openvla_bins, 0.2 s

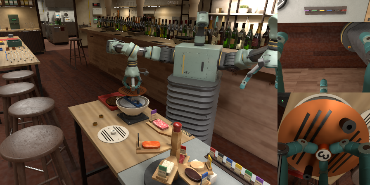R -38 -17 1223, 0 93 37, -81 22 -55, 24, tips 0 -21 132, 17 10 132, -17 10 132. L 481 -11 756, 0 93 37, -89 -17 42, 142, tips 0 82 147, 71 -41 147, -71 -41 147. Base. Camera 1411, 0 -93 -37

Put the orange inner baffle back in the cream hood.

128 132 129 128 128 128 17 128 128 128 128 128 128 128 128 128 128 128 128 128 128 128 255 128 128 128 128 128 128 128 128 128 128 128 128
